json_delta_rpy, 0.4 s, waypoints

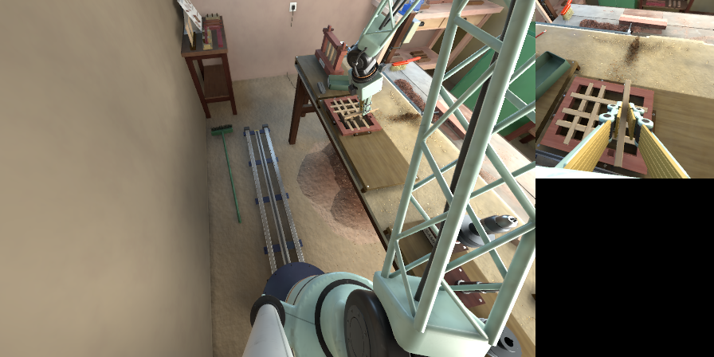R 919 0 94, 35 -37 -86, -82 -56 -9, 14. Base. Camera 45 231 688, 49 16 -86, 31 -95 0

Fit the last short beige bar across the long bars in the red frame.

{"arm": {"position": {"x": 13.5, "y": 6.1, "z": -29.5}, "rotation": {"roll": 5.1, "pitch": 0.0, "yaw": -4.9}, "grip": 0.00}, "base": {"forward": -0.1, "left": -0.1, "turn_left": 0.0}}
